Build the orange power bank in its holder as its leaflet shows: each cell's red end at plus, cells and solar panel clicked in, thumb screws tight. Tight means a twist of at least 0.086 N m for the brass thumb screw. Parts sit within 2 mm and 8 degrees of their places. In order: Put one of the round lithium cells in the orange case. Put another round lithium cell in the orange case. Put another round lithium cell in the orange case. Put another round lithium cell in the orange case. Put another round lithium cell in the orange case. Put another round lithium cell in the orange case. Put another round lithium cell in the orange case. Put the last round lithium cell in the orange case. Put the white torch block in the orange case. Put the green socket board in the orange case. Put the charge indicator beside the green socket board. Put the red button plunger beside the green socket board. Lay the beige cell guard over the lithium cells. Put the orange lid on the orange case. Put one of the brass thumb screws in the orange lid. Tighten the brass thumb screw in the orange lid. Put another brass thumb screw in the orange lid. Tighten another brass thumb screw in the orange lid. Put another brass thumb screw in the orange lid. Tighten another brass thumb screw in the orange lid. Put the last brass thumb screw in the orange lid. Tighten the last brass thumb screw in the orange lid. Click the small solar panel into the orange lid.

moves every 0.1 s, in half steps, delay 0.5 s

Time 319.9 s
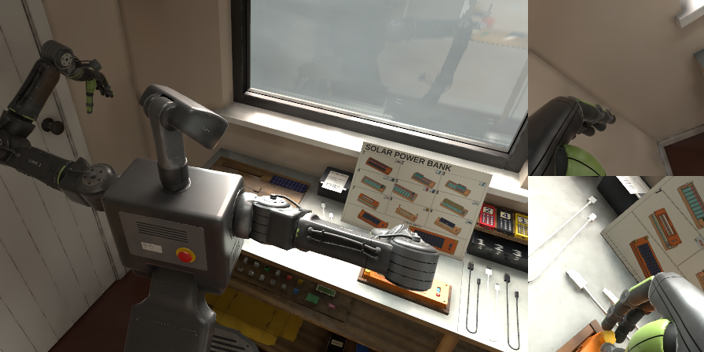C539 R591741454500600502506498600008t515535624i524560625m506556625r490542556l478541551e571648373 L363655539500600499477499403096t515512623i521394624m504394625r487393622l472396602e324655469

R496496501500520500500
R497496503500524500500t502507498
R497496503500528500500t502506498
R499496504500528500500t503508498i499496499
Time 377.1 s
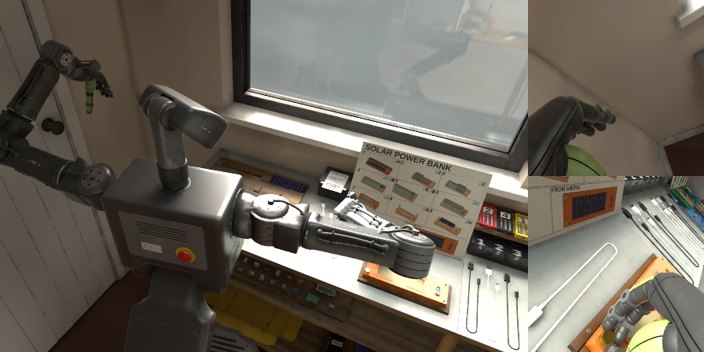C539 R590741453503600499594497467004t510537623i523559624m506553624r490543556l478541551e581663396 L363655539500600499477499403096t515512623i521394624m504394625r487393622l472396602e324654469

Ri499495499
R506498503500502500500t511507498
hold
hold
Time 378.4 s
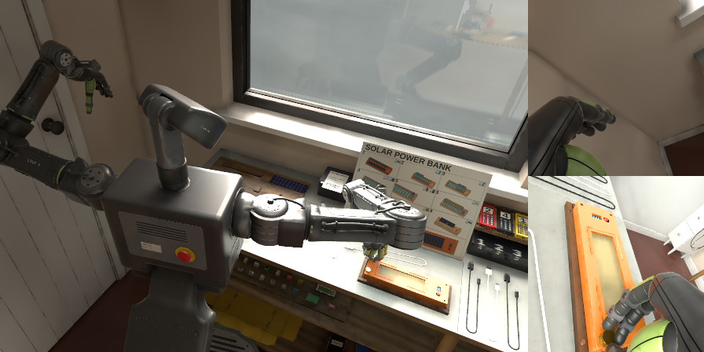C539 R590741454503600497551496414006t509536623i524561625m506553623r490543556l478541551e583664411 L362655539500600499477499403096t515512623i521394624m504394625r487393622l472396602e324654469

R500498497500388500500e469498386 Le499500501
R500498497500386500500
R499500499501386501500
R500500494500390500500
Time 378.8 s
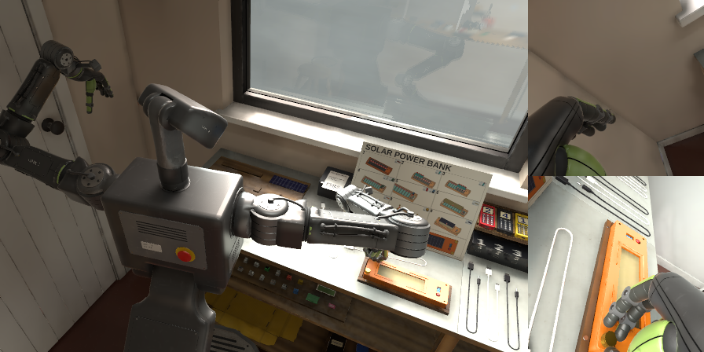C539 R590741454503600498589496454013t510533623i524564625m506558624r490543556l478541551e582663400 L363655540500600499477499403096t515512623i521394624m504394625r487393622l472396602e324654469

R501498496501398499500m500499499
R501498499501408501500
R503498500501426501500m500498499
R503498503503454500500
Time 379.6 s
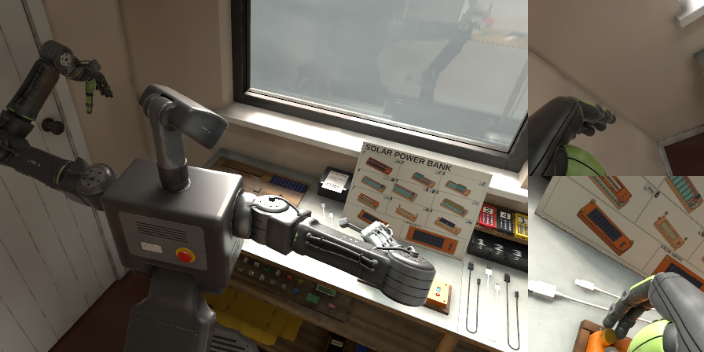C539 R591741453502600500549499587013t510533623i524563625m507558623r490543556l478541551e570652369 L363655539500600499477499403096t515512623i521394624m504394625r487393622l472396602e324654469

R501500501500480500500m500501500
R504500501499482499500e504486513
R504500499499482499500t501499500m501504501r500499501l500499501e497514489
R503496500500480500500t502498501i500501500m500505501r500500503l501497503
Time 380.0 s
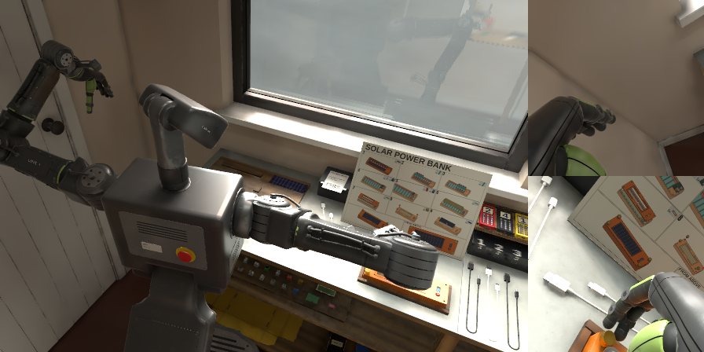C539 R591741454502600501532498595012t510533623i524563625m506557623r490543556l478541551e571647373 L363655539500600499477499403096t515512623i521394624m504394625r487393622l472396602e324654469

R500496500500480500500t503497501m500505501r500499504l500498505
R501498501500476500500t503497501m500503501r500498507
R501498501499460499500m500502501
R501498504499442499500t502499501r500499504l500501503
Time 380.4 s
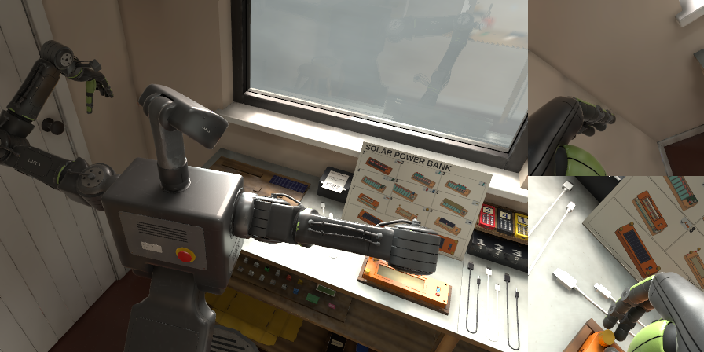C539 R591741454502600501518499598013t510533623i524563625m506558623r490543556l478541551e572645375 L363655540500600499477499403096t515512623i521394624m504394625r487393622l472396602e324654469

R501498504500434500500r500500502
R501498504500422500500r500500502l501500502
R501500504499404499500l501500501
R500500506499420499500l500500501
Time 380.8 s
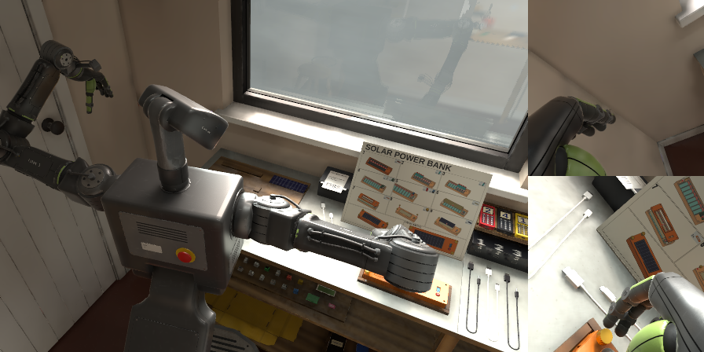C539 R591741454501600501497499600019t514530624i524564625m506563625r490540563l478539556e571653372 L363655539500600499477499403096t515512623i521394624m504394625r487393622l472396602e324654469

R500498503500460500500l500500501
hold
hold
hold
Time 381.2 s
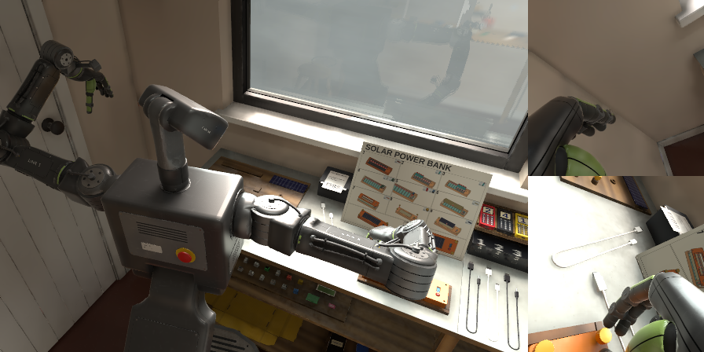C539 R592741455500600502442499581020t515529625i524564625m506564625r490540566l479540558e576661379 L363655539500600499477499403096t515512623i521394624m504394625r487393622l472396602e324654469

R500500500
hold
R501502501
R500502500i500500501
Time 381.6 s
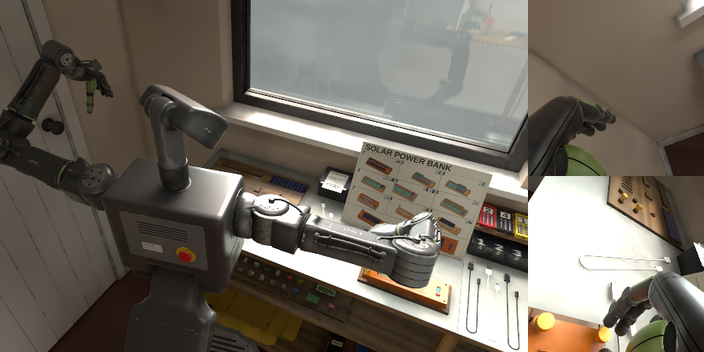C539 R592741455500600502428499570020t515529625i524564625m506564625r490540566l478540559e577661383 L363655539500600499477499403096t515512623i521394624m504394625r487393622l472396602e324654469

hold
hold
hold
R497502497499502501500t500506500i500493500m500496501
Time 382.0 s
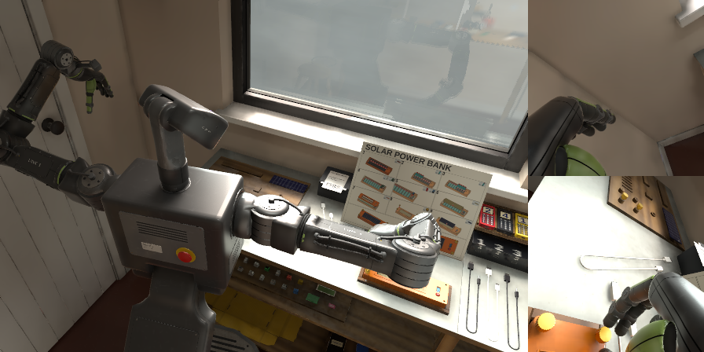C539 R592741455500600502428499570020t515529625i524564625m506564625r490540566l478540559e577661383 L363655539500600499477499403096t515512623i521394624m504394625r487393622l472396602e324654469

R493504496499504504500
R493502496499504504500i500497499m500495500
R499500496499504501500t500498500m500494500
Rm500494500
R500498500501508499500m500494500
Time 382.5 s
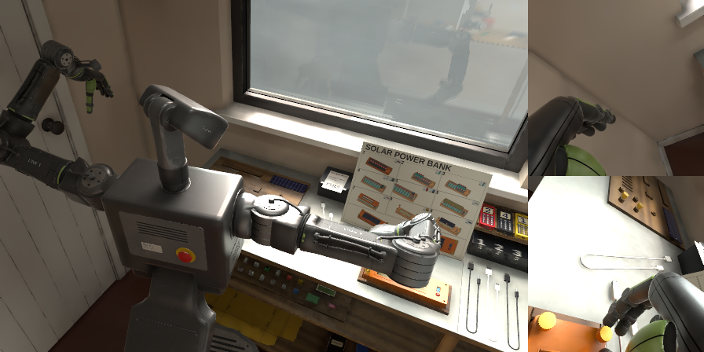C539 R592741455500600501429499570020t515530625i524564626m506564625r490540566l478540559e577661383 L363655539500600499477499403096t515512623i521394624m504394625r487393622l472396602e324654469

R499498499500540500500t501507498i499496499m500498498
R499500496500574500500t501516496i499492498m500495496r500500498l501500498
R499500496500588500500t502522493i498489497m499493495r500500497
R497498497500588500500t503520492i498489496m499491495l501500497
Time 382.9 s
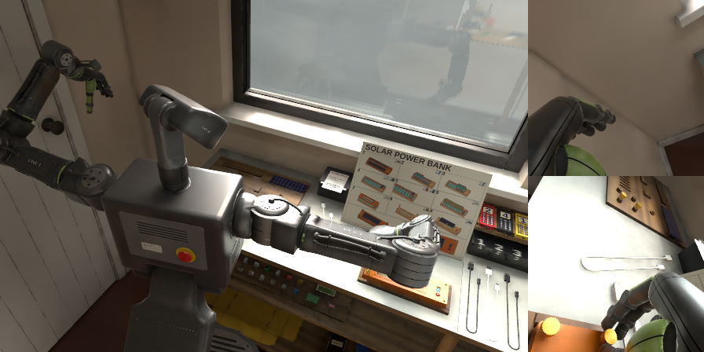C539 R591742454498600500431498572011t515533625i524562626m506558626r490540566l478540559e577661383 L363655539500600499477499403096t515512623i521394624m504394625r487393622l472396602e324654469

R497498500501564499500t505519493i497488496r500500497
R499496501501534499500i497487495r500500497l500500498
R500496503500520500500t507515495i497489496m500494497r500500497l500500498
R500498503500518500500t507512496i498490496m500498499r500500497l500500498
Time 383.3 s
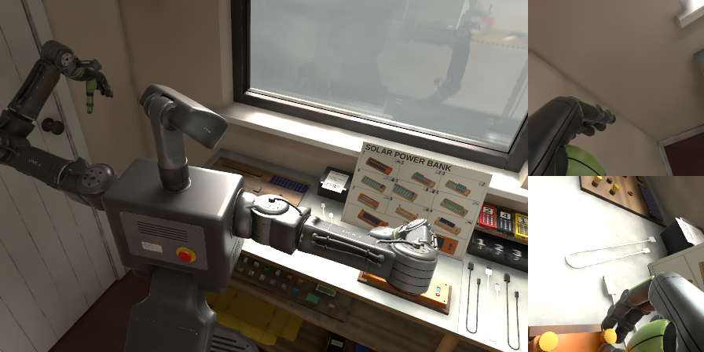C539 R591742454499600501461499592006t514536624i524560625m506555625r490540565l479540558e573658374 L363655540500600499477499403096t515512623i521394624m504394625r487393622l472396602e324654469

R500498500501518499500r500500497l500501498
R499496499501518499500t508512496m500501501l500501498
R500498500500518500500i497489497r500501498l500501498e503470514
R499498501500518500500t508513495i497489496m500499500l500501498e506472523
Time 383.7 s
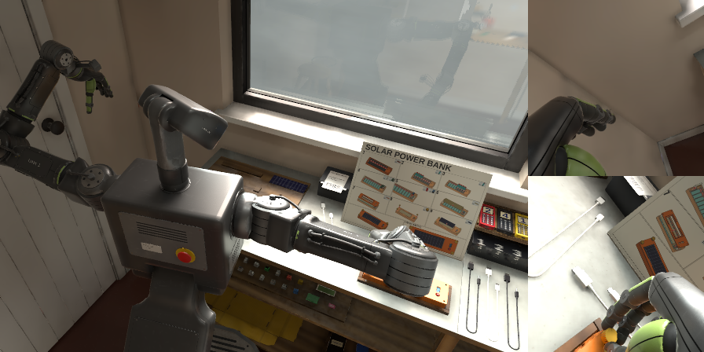C539 R591742454500600501501499600002t512538623i524560625m505552623r490540561l479540555e571651372 L363655539500600499477499403096t515512623i521394624m504394625r487393622l472396602e324654469

R496498501499518501500i497488496r500501499
R497498500499518501500t509515494i497487495m500498499r499501499e500492506
R497498500500522500500t510517494i497486495m500497499e494514483
R497496500500528500500t511518493r499501499
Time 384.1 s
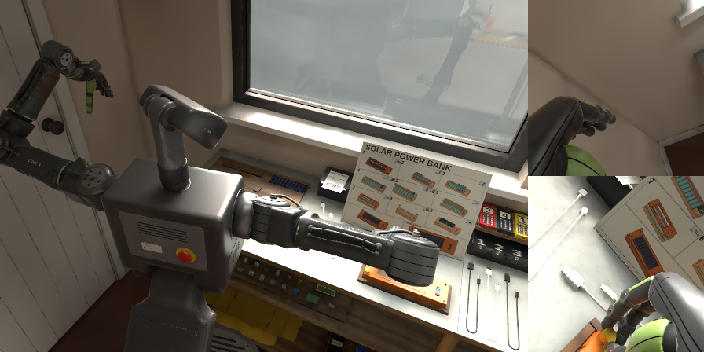C539 R591742454501600502514498599002t512538623i525560625m505552623r490540558l479541553e572646375 L363655539500600499477499403096t515512623i521394624m504394625r487393622l472396602e324654469

R497496500500532500500t511518493r500501499
R496498501500534500500i497485494r500502499e491538475
R497498503500534500500
R497498503500538500500
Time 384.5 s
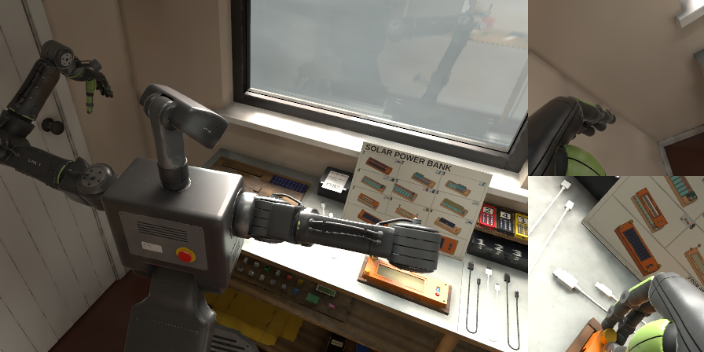C539 R591742454501600501527499596002t511539623i524560625m505552623r490541557l478542551e572644376 L363655539500600499477499403096t515512623i521394624m504394625r487393622l472396602e324654469

R496498501499560501500t512518493m500498499e506532503
R497498503499582501500
R496498504500592500500
R494496506500586497500t514518493m500495497
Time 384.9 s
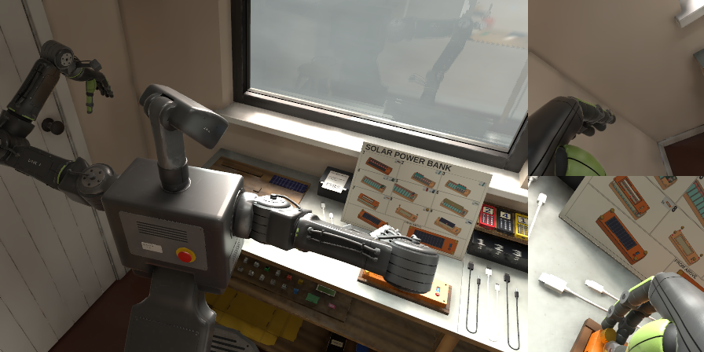C539 R591742453502600501549498587002t511539623i524560625m505551623r490543556l478542551e570652370 L363655539500600499477499403096t515512623i521394624m504394625r487393622l472396602e324654469

R497496506499554499500
R497496506500520500500
R496496507500504500500
hold
